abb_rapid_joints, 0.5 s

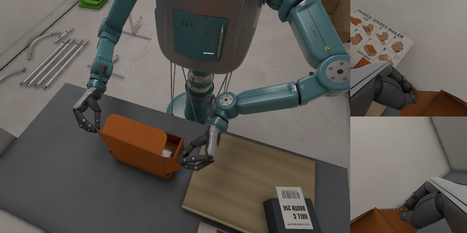R joints 17 36 -21 111 3 -33 114, 585 -212 937, 62 72 -31, 76 -65 1, 0, tips 14 39 123, 21 50 125, 3 52 126. L joints 80 40 -108 108 158 59 8, 592 93 935, 59 -75 -30, -78 -62 0, 0, tips 15 -41 124, 21 -51 126, 5 -54 125. Torso joints 288. Base. Camera 784 156 1499, -49 -20 -85, -34 94 -3
T_ROB_R: MoveAbsJ [16.6,36.2,-21.0,111.1,3.0,-32.7,113.5], vmax, fine, tool0;
T_ROB_R: g_MoveTo 0.0;
T_ROB_R: Set_thumb [14.5,39.3,123.3];
T_ROB_R: Set_index [20.7,49.7,125.0];
T_ROB_R: Set_middle [2.9,52.0,125.7];
T_ROB_L: MoveAbsJ [79.8,39.9,-108.5,108.0,158.4,59.3,8.1], vmax, fine, tool0;
T_ROB_L: g_MoveTo 0.0;
T_ROB_L: Set_thumb [14.7,-40.9,124.1];
T_ROB_L: Set_index [21.3,-51.0,125.9];
T_ROB_L: Set_middle [4.5,-54.0,125.2];
Set_torso [287.9];
Set_base [0.0,0.0,0.0];

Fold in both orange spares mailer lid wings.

T_ROB_R: MoveAbsJ [9.6,11.1,-21.3,117.3,-34.4,-53.3,121.7], vmax, fine, tool0;
T_ROB_R: Set_thumb [21.1,75.8,102.6];
T_ROB_R: Set_index [18.7,25.6,111.7];
T_ROB_R: Set_middle [5.2,35.6,116.0];
T_ROB_L: MoveAbsJ [69.7,23.4,-99.8,107.2,163.5,94.0,1.5], vmax, fine, tool0;
T_ROB_L: Set_thumb [22.7,-79.8,101.2];
T_ROB_L: Set_index [17.5,-19.0,106.8];
T_ROB_L: Set_middle [5.0,-43.2,120.2];
Set_base [0.0,-0.1,0.0];
